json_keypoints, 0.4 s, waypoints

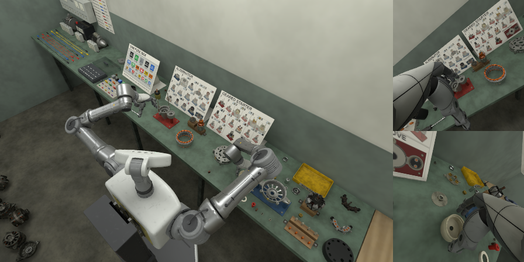R 622 -181 38, -10 -8 -99, 63 -77 0, 79, tips 11 3 134, 26 99 135, 7 99 135, -11 43 72. L 432 458 305, 0 0 -100, -100 0 0, 104, tips 9 10 133, 25 -112 135, 6 -113 135, -11 -113 131. Base. Camera -118 -406 1254, 50 42 -76, 66 -75 2
{"right": {"points": [634.6, -171.2, 156.8, 590.8, -143.1, 37.9, 653.6, -219.6, 37.9], "thumb": [10.9, 3.5, 134.2], "index": [25.6, 98.7, 135.3], "middle": [7.1, 98.6, 135.3], "ring": [-10.9, 43.0, 71.5]}, "left": {"points": [431.7, 457.7, 425.0, 370.2, 457.5, 304.8, 493.9, 457.6, 305.2], "thumb": [8.8, 9.9, 133.1], "index": [24.9, -112.5, 134.8], "middle": [6.5, -112.6, 135.3], "ring": [-11.4, -113.3, 131.3]}, "base": [0.0, 0.0, 0.000]}

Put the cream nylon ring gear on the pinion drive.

{"right": {"points": [635.0, -171.6, 151.6, 591.0, -142.8, 32.9, 653.8, -219.3, 32.4], "thumb": [11.3, 3.5, 134.2], "index": [25.5, 97.8, 135.3], "middle": [7.1, 97.7, 135.3], "ring": [-10.9, 43.0, 71.6]}, "left": {"points": [431.0, 457.4, 425.3, 369.5, 457.2, 305.1, 493.2, 457.3, 305.5]}, "base": [0.0, -0.2, 0.000]}
